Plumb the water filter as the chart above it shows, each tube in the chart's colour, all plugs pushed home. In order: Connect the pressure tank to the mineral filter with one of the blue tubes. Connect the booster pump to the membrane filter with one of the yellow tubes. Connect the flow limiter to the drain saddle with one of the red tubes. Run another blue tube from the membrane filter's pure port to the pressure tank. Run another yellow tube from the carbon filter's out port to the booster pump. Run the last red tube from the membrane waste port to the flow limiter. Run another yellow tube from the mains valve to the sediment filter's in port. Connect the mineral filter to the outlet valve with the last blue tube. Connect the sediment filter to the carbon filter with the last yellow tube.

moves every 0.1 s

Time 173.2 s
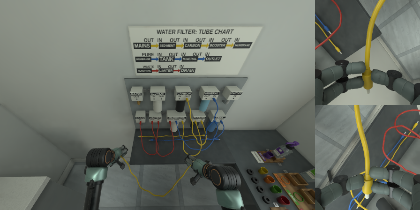C541 R545658304478585547438450560006t500488630i512510630m488512631e555629199 L445661318504591541436534432006t500513630i512490630m488489631e444634218 E500541

hold
hold
hold
hold
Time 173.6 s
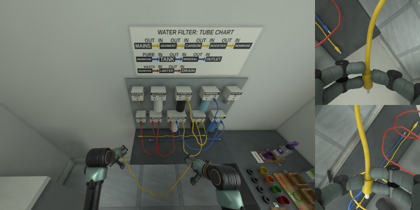C541 R546658305478585548438450560006t500488630i512510630m488512631e556629200 L446661318505591541436534432006t500513630i512490630m488489631e445635219 E500541

hold
hold
hold
hold
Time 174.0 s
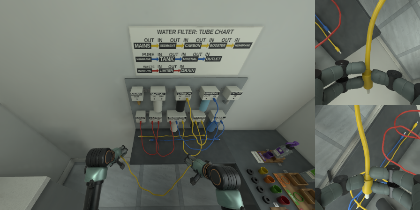C541 R546658304478585548438450560006t500488630i512510630m488512631e556629200 L445661318504591541436534432006t500513630i512490630m488489631e445635219 E500541

hold
hold
hold
hold
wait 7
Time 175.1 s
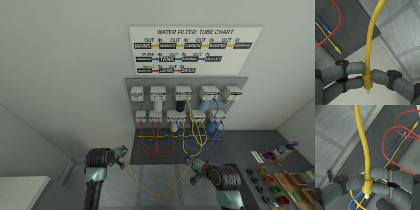C541 R546658305478585548438450560006t500488630i512510630m488512631e556629200 L445661318504591541436534432006t500513630i512490630m488489631e445635219 E500541

R499498501 L500498500
R496491508502497502500 L503492505501503499500
R493482517504493504500 L506485512503507498500
R489474527505489506500 L508479518504510496500
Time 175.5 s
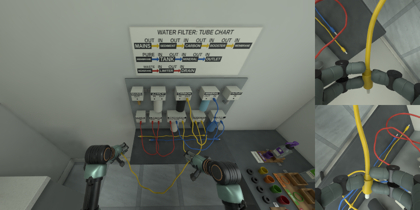C541 R543653310471582549436445554006t500488630i512510630m488512631e559631205 L447656322509590544432538437006t500513630i512490630m488489631e444635222 E500541

R486470533505487507500 L510475522504512495500
R483466536506485508500 L511473525504514495500
R481464537506485509500 L511471527505514494500
R479464536506485509500 L511470526505514494500
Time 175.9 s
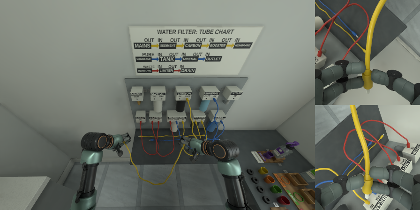C541 R535638325451574547434434535006t500488630i512510630m488512631e569635226 L452645333525585546424547454006t500513630i512490630m488489631e434635235 E500541

R477464535506485509500 L511471525504514494500
R475464533505486510500 L511471525504514493500
R474465533505486510500 L511472526503514493500
R470465532505486509500 L511472527503514493500
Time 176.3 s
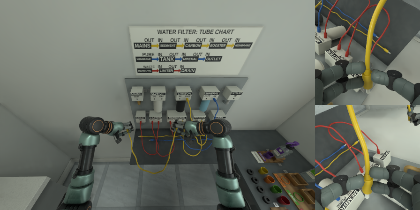C541 R524623340432562540438423515006t500488630i512510630m488512631e567633250 L458632344542580543422556473006t500513630i512490630m488489631e427632252 E500541

R468467529504487509500 L510474526503513493500
R464469526504487508500 L509475525502513493500
R461470524504487508500 L510475525502513494500
R459471524504488508500 L510475524502513494500
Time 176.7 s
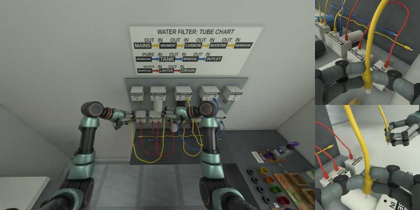C541 R508610352419551528446416500006t500488630i512510630m488512631e555627268 L463622355557574535424564490006t500513630i512490630m488489631e425625268 E500541

R462474526503490508500 L510475522502513493500
R467477533503491507500 L511472518501513493500
R476484538502493505500t500518487i500486491m500484490 L511472515501512493500
R487498535t500520485i500484490m500482489 L509478518501510495500
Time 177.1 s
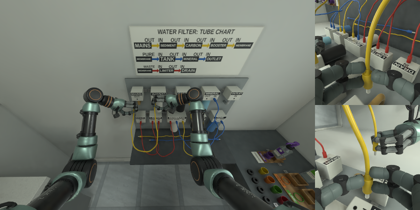C542 R495602366412543519455411490006t500488630i512510630m488512631e548615283 L467611363570567524430571505006t500513630i512490630m488489631e426617281 E500541

R497512528t500522484i500482489m500480488 L507487522500507497500
R502517517t500522482i500482488m500480487 L505494523500504498500
R503514506 L502499519
R501508500t500521484i500483489m500480488 L500500510
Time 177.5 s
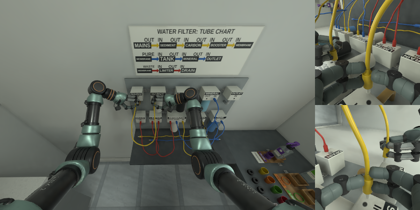C542 R494609373412543519455411490006t500488630i512510630m488512631e549612287 L468609372573565520432573509006t500513630i512490630m488489631e428609290 E500541

Rt500518487i500485491m500483490 L500499502
Rt500517488i500487492m500484491
hold
hold
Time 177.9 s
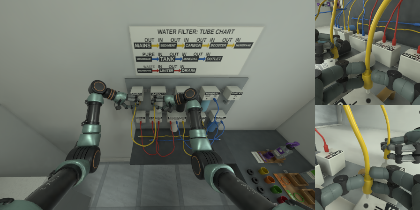C541 R494609373412543519455411490006t500488630i512510630m488512631e549612287 L468609373573565520432573509006t500513630i512490630m488489631e429609291 E500541

hold
R502498499
L501498498
hold
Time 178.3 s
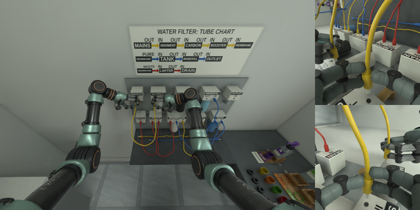C542 R494608373412543519455411490006t500488630i512510630m488512631e549612287 L469609373573565520432573508006t500513630i512490630m488489631e429609290 E500541

hold
hold
hold
hold
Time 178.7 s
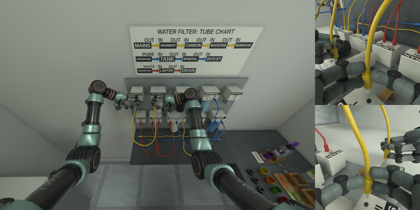C542 R494609373412543519455411491006t500488630i512510630m488512631e549612287 L469609373573565520432573508006t500513630i512490630m488489631e429609290 E500541

hold
hold
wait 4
R502498504498499501500 L498497505499501500500
R503497510496498501500 L496496511
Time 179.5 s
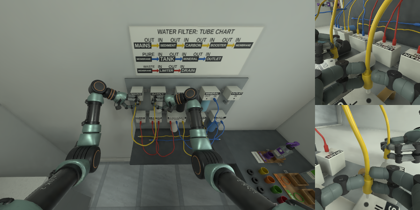C541 R495608374411543518455411491006t500488630i512510630m488512631e550611288 L468609374573565520432573508006t500513630i512490630m488489631e429608292 E500541

R503498511 L498497511
R500500508 L501500508
R499500504499500500500 L502500504
R498499502 L502499502
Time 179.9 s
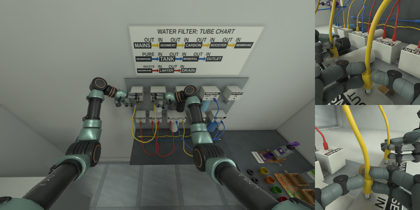C542 R495608378411543516456411493006t500488630i512510630m488512631e551607292 L468609378573566519432573508006t500513630i512490630m488489631e429604294 E500541

R499499502 L502499502
R500499503 L501499503
R501499505 L500499505
R500499506 L500499507
